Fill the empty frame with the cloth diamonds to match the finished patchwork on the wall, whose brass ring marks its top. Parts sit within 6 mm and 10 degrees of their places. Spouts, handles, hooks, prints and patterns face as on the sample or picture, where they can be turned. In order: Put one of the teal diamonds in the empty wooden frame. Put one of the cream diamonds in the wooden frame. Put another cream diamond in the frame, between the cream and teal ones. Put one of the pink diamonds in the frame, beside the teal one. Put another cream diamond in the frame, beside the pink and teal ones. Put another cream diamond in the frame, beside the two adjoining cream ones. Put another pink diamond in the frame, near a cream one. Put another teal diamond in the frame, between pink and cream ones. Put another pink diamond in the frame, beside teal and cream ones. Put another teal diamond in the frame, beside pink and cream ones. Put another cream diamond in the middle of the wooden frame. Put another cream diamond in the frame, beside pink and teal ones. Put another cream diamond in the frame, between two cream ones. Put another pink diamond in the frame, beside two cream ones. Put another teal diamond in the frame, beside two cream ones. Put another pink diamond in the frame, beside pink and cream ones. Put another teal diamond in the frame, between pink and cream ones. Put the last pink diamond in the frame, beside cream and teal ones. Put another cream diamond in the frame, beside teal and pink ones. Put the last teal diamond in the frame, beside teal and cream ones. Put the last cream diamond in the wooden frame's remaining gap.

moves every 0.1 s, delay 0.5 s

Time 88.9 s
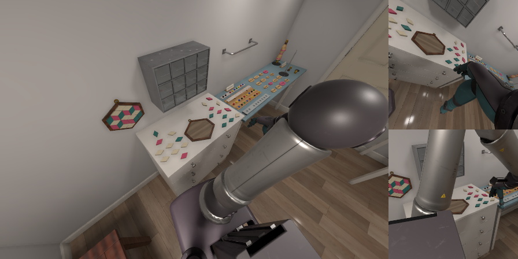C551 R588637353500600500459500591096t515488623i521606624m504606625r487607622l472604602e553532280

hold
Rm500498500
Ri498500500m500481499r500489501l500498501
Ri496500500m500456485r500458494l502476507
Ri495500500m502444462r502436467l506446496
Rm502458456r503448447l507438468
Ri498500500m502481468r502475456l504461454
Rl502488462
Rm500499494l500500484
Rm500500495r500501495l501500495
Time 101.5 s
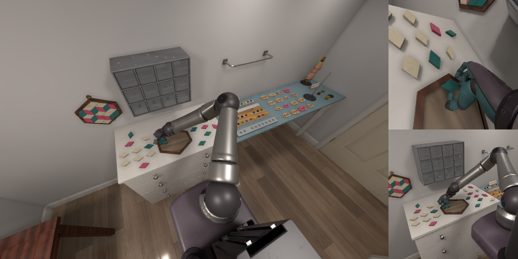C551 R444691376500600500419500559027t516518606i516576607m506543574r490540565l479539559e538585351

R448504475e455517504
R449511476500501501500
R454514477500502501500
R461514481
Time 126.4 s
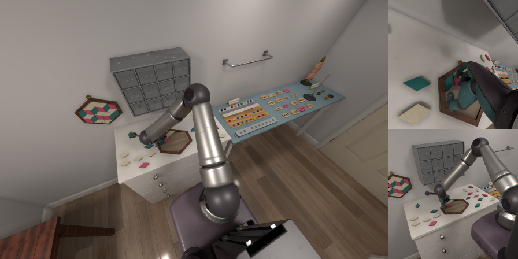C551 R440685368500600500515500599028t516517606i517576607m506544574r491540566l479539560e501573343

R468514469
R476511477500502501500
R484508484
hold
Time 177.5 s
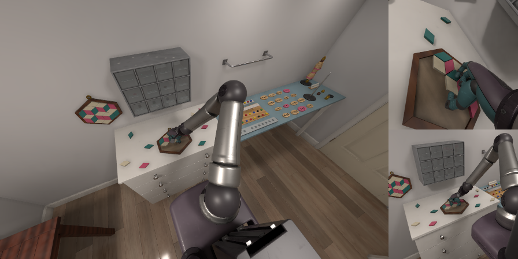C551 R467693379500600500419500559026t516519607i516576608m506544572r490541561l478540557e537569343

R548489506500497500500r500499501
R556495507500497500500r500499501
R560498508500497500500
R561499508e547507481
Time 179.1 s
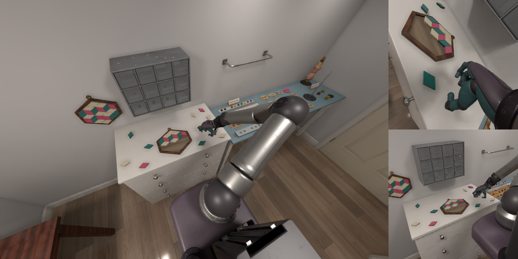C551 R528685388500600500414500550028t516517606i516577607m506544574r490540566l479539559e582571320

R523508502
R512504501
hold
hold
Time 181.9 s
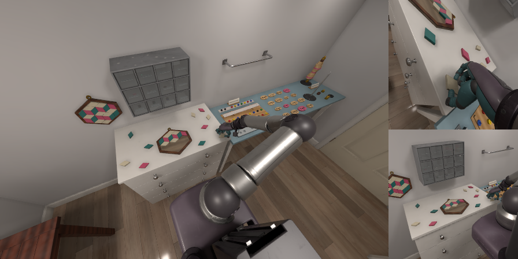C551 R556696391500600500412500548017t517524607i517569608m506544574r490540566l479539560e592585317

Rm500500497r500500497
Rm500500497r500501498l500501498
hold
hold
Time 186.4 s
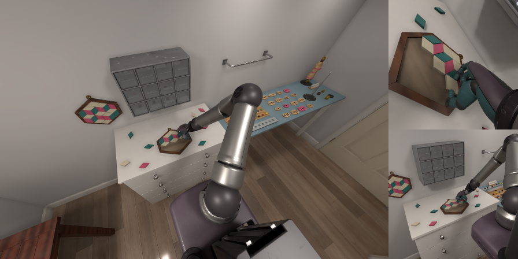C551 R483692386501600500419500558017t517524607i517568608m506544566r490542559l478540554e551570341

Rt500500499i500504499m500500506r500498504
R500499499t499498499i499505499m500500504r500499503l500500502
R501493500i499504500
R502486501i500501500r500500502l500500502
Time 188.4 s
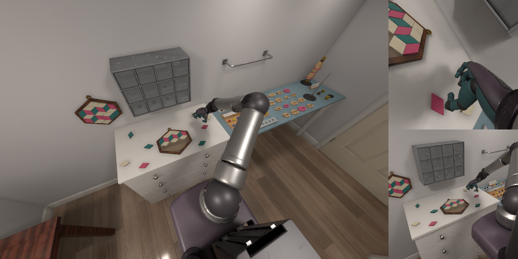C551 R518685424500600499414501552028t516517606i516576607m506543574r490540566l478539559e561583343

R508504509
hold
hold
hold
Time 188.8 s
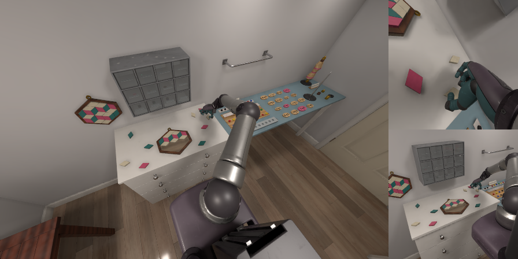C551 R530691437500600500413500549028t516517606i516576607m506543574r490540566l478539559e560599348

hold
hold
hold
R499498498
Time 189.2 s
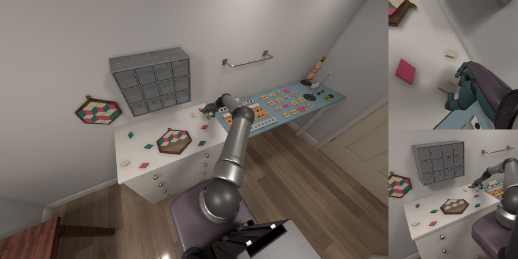C551 R532692440500600499413500549028t516517606i516576607m506543574r490540566l478539559e558604350

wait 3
R501504499
R502509498501501499500t500502500i500498500
R502511498m500500499r500500499
R501510498t501503500i501496500m500501500r500499500
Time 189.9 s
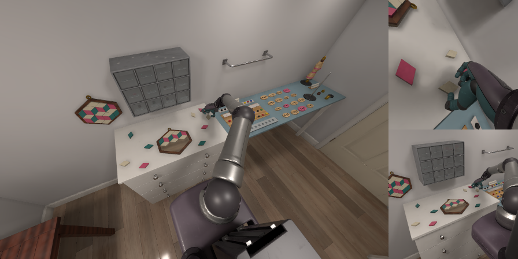C551 R532692440500600500413500549028t516517606i516576607m506543574r490540566l478539559e558604349

R501506499t502509500i501494500m500501500r500499500
R500503499t500502500i500498500m500500499r500500499l501500499
Rt500502500i500496501m500499500r500501500l501500500
Rt500505500i500496501
Rt501505500m500500501l500500501
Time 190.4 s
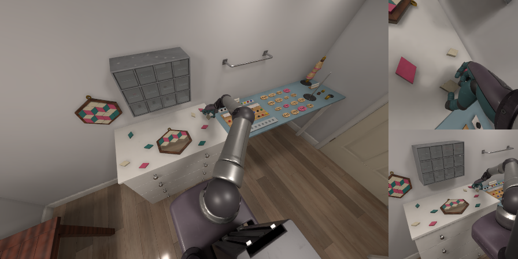C551 R533695440501600500413500549025t516519606i516575607m506543574r490540566l478539559e559605349

Rt501500500i500499500
Rt500500499i500497498m500500499r500500499l500500499
Ri501496498m500500497r500500497l500500497
R499493498500501500500t500503499i501495499
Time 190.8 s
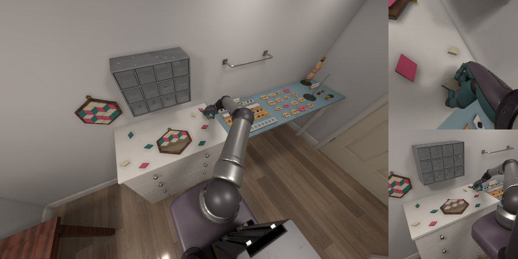C551 R533696440501600500413500549019t516523606i517570608m506543574r490540566l479539559e559606350

R498486496500503500500m500500497r500500497l501500497
R492480490500509500500m500500497r500500497
R484479481500514500500m500500497l500501498
R474481469500519500500i500496498m500500497r500501497l500501498
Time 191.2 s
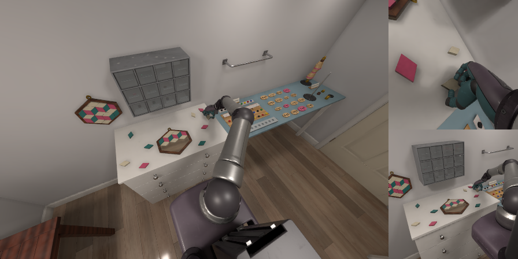C551 R533696440501600500413500549017t517524607i517568608m506543574r490540566l479539559e559606350

R466483460500521500500
R461486454500522500500
R459489450500523500500
R457492448500523500500
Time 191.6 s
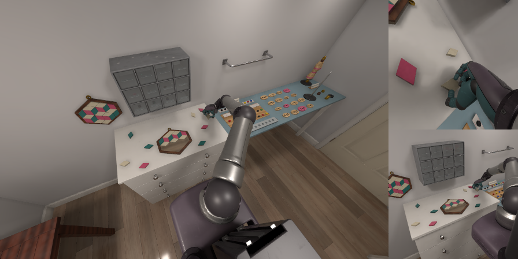C551 R531692438501600500416500555017t517524607i517568609m506544570r490540562l479539556e560596347

R457495448500523500500
R457497448500522500500
R457499449500523500500
R457499449500523500500
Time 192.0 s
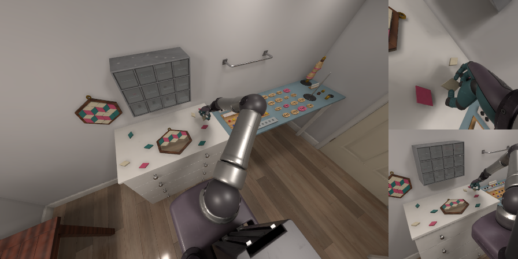C551 R520686425500600500433500574017t517524607i517568608m506543567r490541560l479540554e558576341

R457500450500523500500e433476488
R458500450499523500500e434481486
R459501450499523500500
R463505454500522499500
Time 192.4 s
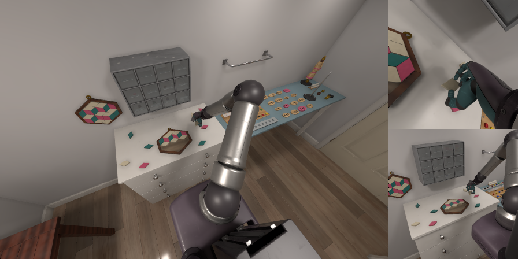C551 R505685408500600500456500590017t517524607i517568608m506543567r490541560l479540554e542561337

R468509460500520499500
R477511470500517499500
R485509480499512500500
R493505488499507500500
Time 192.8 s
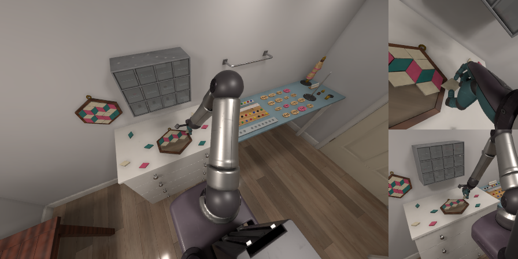C551 R490685391499600500483500598017t517524607i517568608m506543567r490541560l479540554e520554332

hold
R500500498500501500500
hold
hold
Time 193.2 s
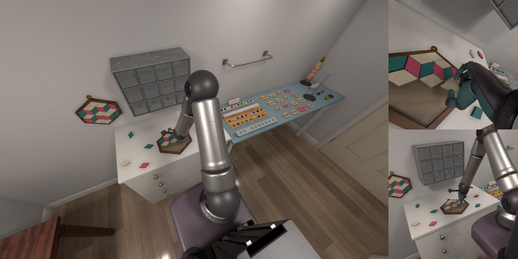C551 R479688378500600500506500600017t517524607i517568608m506543567r490541560l479540554e506554330

hold
hold
hold
R502500500
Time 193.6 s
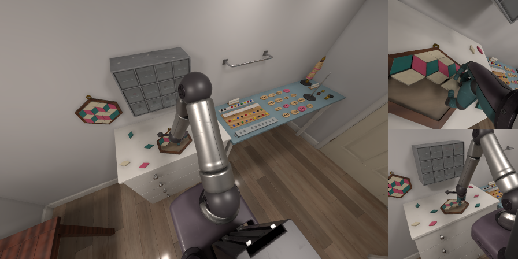C551 R478689376500600500510500599017t517524607i517568608m506543567r490541560l479540554e504555330

hold
hold
R501499500
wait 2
R501503500
R501506500
R501508501
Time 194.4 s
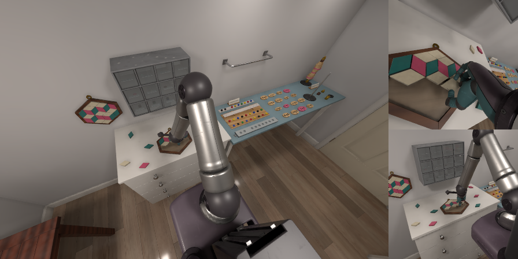C551 R478689376500600500510500599017t517524607i517568608m506543567r490541560l479540554e504555330

R500508502
R499506503
R499504502t499502499i500497499m500501499
R500503501t500501500i500499500m500500499
Rt500499500i500501500m500499500
Rt500496500i500503500m500499501
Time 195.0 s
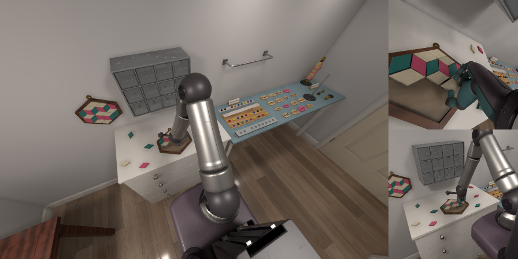C551 R478691376500600500510501599017t517524607i517568608m506543567r490541560l479540554e504557332

R501500499t499494500i499506500
Rt499496500i499508500m500500503r500500502l500500502
Ri499507499m500500505l500500503
Rt500500499m500500505
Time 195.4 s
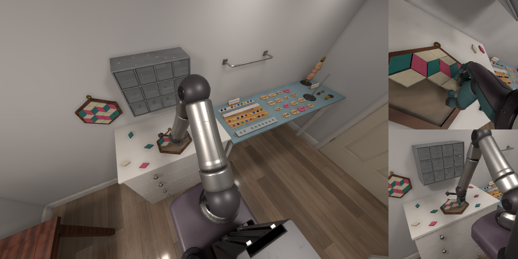C551 R478693377500600500510500599017t517524607i517568608m506544567r490541560l479540554e503558333

R501499500t500499499i499505499m500501504r500500502
R501493500l500500502
R502486502i500500501r500500502
R506481508500500501500i500498501r500500502
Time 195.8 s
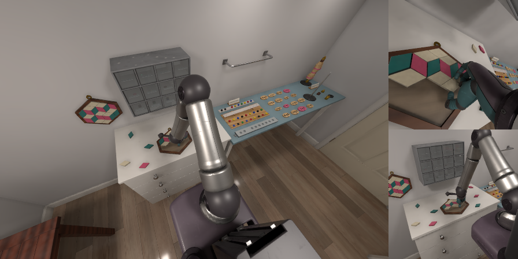C551 R478693377500600500510500599025t516519607i516574608m506543569r490541561l479540555e503558333

R512480516501500502500r500500502l500499501
R521484525i500498500
R528489532500500503500r500499501
R536494536500500503500r500499501l501499501e529502509
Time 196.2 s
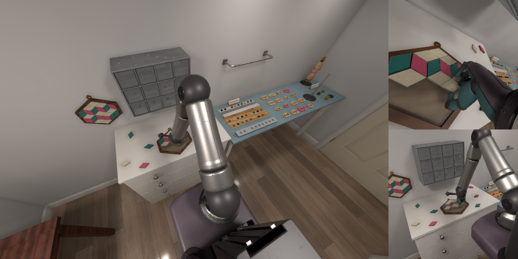C551 R478692377500600500510500599029t516518606i516580607m506544574r490541563l478540558e504557332

R542497538500500504500
R547499537
R549499536501500503500
R550499536501500503500
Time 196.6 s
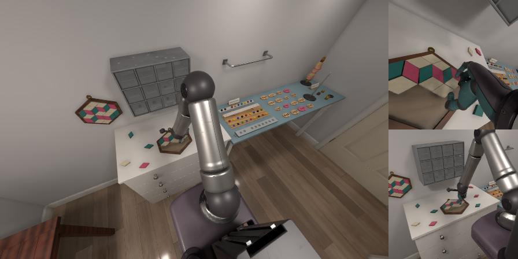C551 R482686384498600500510500599028t516518606i516577608m506544574r490541565l478539559e509553330

R550500536501500504500
R549500536
R547499537501500503500
R543499538501500503500
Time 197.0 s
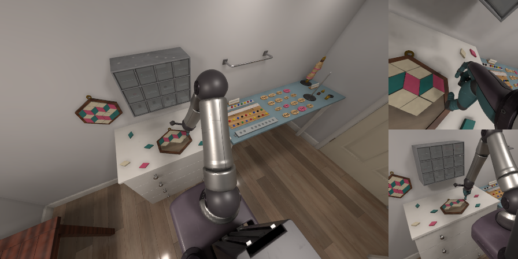C551 R496685397494600500510501599027t516518606i516576608m506544574r490540566l479539560e520555334

R539499540501501503500
R532499542501501503500
R525499544501500503500
R517499547501500503500
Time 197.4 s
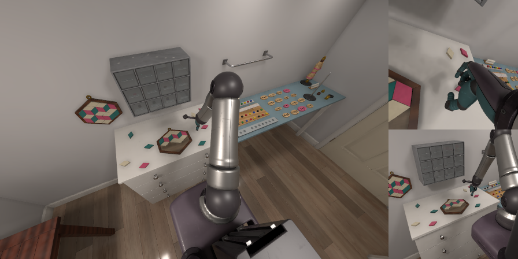C551 R513685410491600500510501600027t516518606i516576608m506544574r490540566l479539560e532559337

R510500550501500503500
R498506555501500503500
R489512557501500503500e466553527
R479515556501500503500e463559524
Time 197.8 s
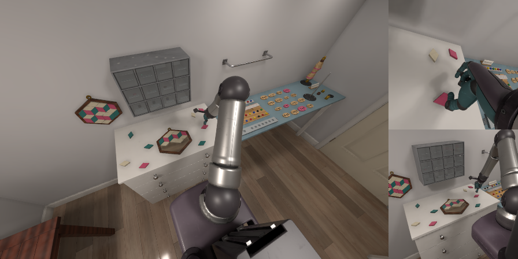C551 R526685424487599501511500599027t516518606i516576608m506544574r490540566l479539560e536566342

R474514551e468560519
R475510539501500502500
R481508526
R489504514
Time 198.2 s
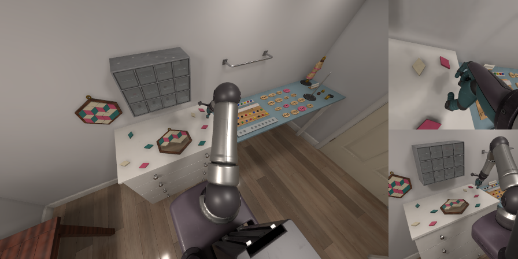C551 R528686442483599501510500599027t516518606i516576608m506544574r490540566l479539560e529579350

hold
hold
hold
hold
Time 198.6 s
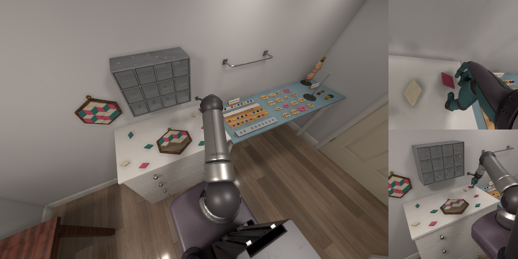C551 R521691459480598501510501599027t516518606i516576608m506544574r490540566l479539560e521598355

hold
hold
R500498498
hold
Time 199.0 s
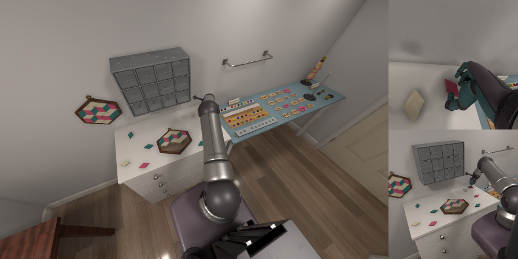C551 R519692462480598502510500599027t516518606i516576608m506544574r490540566l479539560e520600355

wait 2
R501505497500497500500
R503509497500494500500t500502500i500498500
R504512497500494501500i500498499l500501499
R503509499t501503500i501495500l500501500
R501506498t501507500
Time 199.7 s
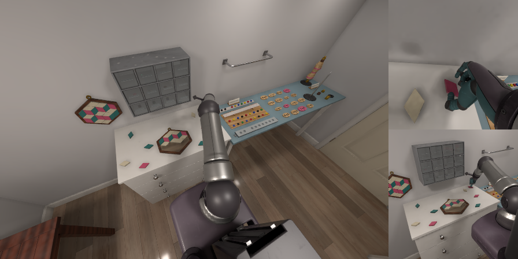C551 R519692462480598502510500599027t516518606i516576608m506544574r490540566l479539560e520600355

R500503498t500502500i500497500m500500499r500500499l500500499
Rt500502500i500496500m500500501r499500500l500499500
Rt501506500i500495500
Rt501503500r500500501l500500501
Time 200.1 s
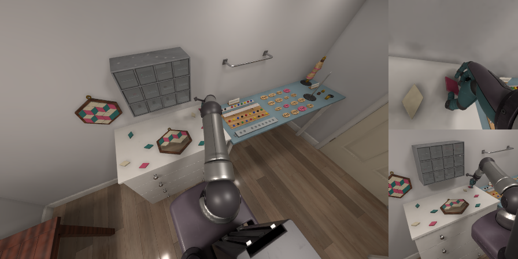C551 R519695461479598501504500600024t516520606i516574607m506544574r490540566l479539559e523603356

Rt500499500i500499500
Rt500500499i501497499m500500498r500501498l501501499
R500499499m500500497r500500497l501500497
R500493498t500503499i501496499m500500497
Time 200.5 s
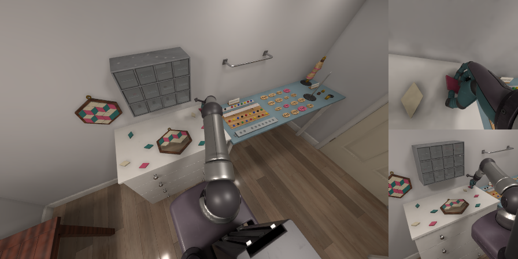C551 R520697461479598501504500600018t517524606i517569608m506544574r490540566l479539559e524603356

R501486495t500503499m500500497r500500497l500500497
R505480483m500500497r500500497
R509479469t500503499m500500497l500500498
R512481453500501500500m500500497r500501498l500501498
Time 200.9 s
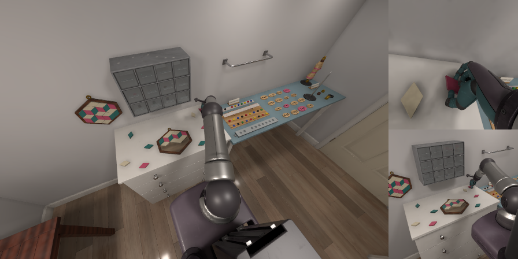C551 R520696461479598501504500600018t517524606i517568608m506544573r490540564l479540559e524603356

R511484442
R507487436
R501489435m500500499r500501499
R494491437499501500500
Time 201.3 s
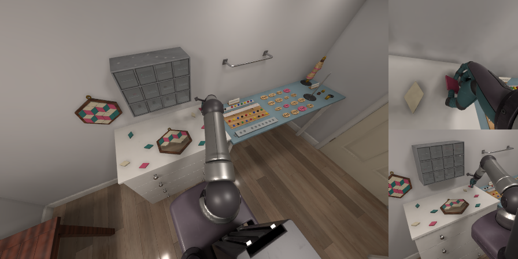C551 R521691456479598501504500600017t517524607i518568608m506544569r490540561l479540555e525593354

R489494441
R484497446
R480499450
R475499454500500500500
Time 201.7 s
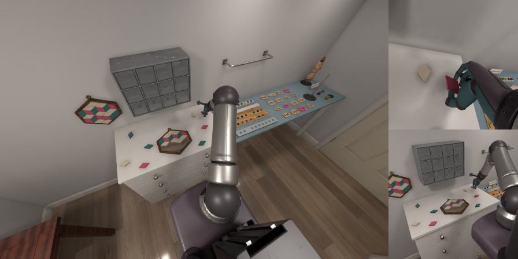C551 R524686436479598502505500600017t517524607i518568608m506544567r490541560l478541554e537573346

R472499457500501500500
R469499459e508495493
R466500461e502497497
R464500463500501500500e496498500
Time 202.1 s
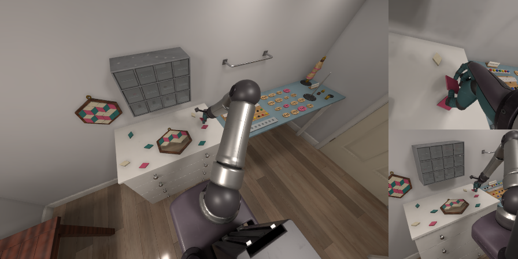C551 R519685417479598501507500600017t517524607i518568608m506544567r490541559l478541554e549565338

R463499464e490498502
R462499464e487498503
R462499464500501500500e484499505
R463500464e482500506
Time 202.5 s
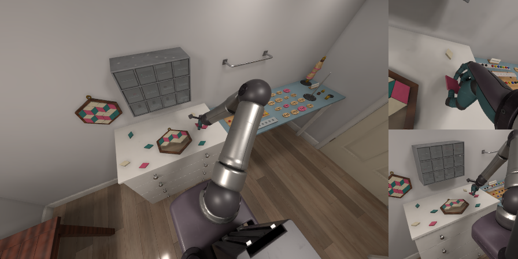C551 R508685403479598502508500600017t517524607i518568608m506544567r490541559l478541554e553563335

R463500464e481501507
R465501462499501500500e480502507
R467502462
R472506463
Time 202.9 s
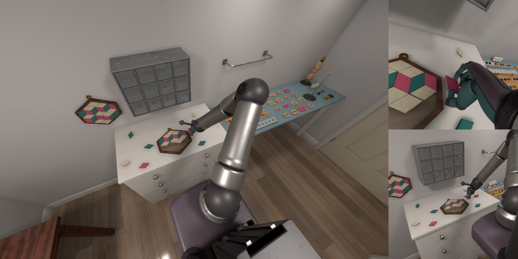C551 R495685391480598502509500600017t517524607i518568608m506544567r490541559l478541554e549562336

R478509467
R485510474500501500500
R491508482
R496505490
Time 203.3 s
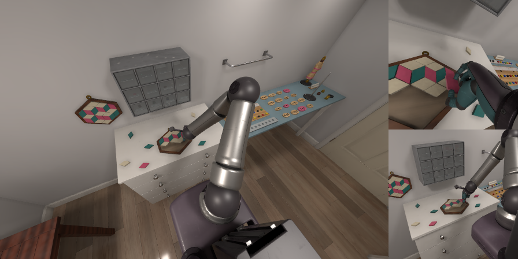C551 R483685378480598502510500600017t517524607i518568608m506544567r490541559l478541554e543563338

hold
R500500498
hold
hold
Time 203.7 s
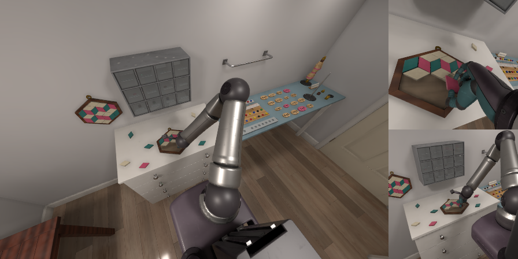C551 R476688369480598502511500599017t517524607i518568608m506544567r490541559l478541554e537566342

R501503500
R501507501
R501509502
R501508503
R501505502
R501503501t500502499
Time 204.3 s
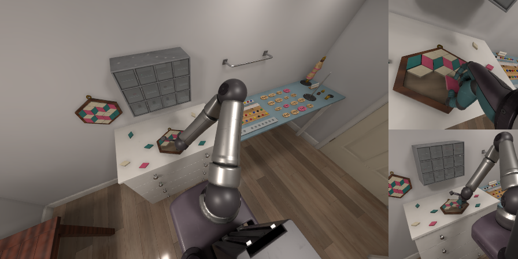C551 R476689367480598502511500599017t517524607i518568608m506544567r490541559l478541554e537567342

R501502500t500501500i500499500
Rt500499500i500501500
Rt500496500i500503500
Rt499494501i499506500
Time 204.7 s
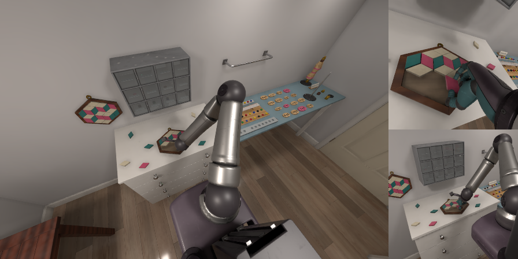C551 R476692368480598502511500599017t517524607i518568608m506544567r490541559l478541554e537570344

Rt499496500m500500503r500500502l500500502
Ri499504499m500500505r500498503l500500503
Rt500500499m500500506r500498504
hold
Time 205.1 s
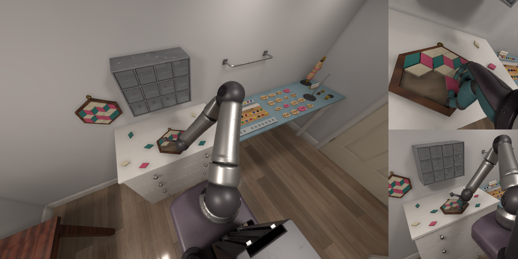C551 R476693369480598502511500599018t517524607i517569608m506544567r490541559l478541554e537571345

Rm500500503r500500502l500500502
R501496499t500498500i500501500r500500502e504499499
R501490499
R507483500500499499500r500501502l501499502
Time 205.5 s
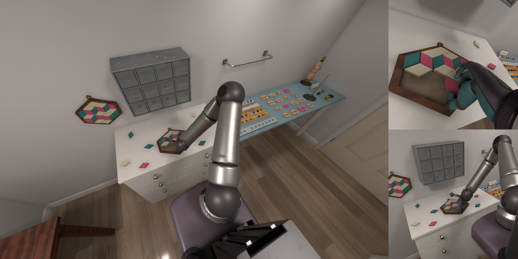C551 R476693369480598502511500599025t516519607i516575608m506544570r490540562l478540556e537571345

R515480501500498497500
R526482503500497495500
R537489504500496494500
R546495506499496494500
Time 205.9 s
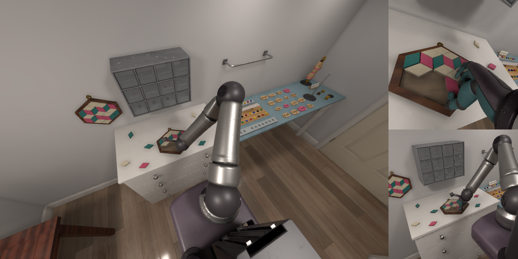C551 R476692369480598502511500599027t516518606i516576607m506544574r490539565l478540558e537570344

R550498507499496494500e526488483
R552502507500495494500
R553507506500495493500
R551511506500496493500
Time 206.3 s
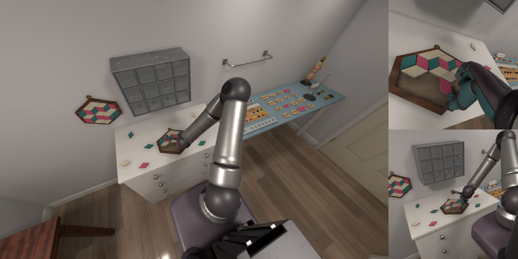C551 R482686369483599501508500600028t516517607i516576607m506544574r490540566l479539560e540561338

R545513506500496494500
R536512504500497495500
R526510502500497496500
R516506501500498497500
